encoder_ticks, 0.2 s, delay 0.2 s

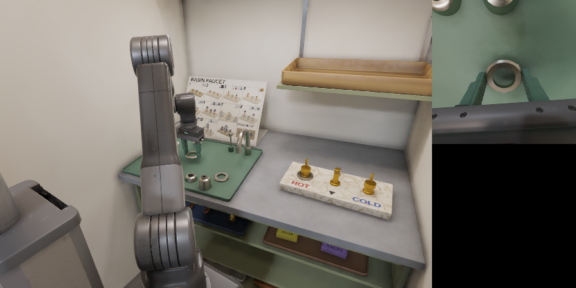R joints -42 48 72 0 59 38, 529 339 43, 0 0 -100, -9 100 0, 55. Torso joints 438. Camera -201 -345 609, 70 53 -47, 58 -81 -6
1566,2596,2869,2045,2724,2476,55,438

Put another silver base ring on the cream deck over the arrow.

1638,2493,3000,2049,2697,2402,46,438
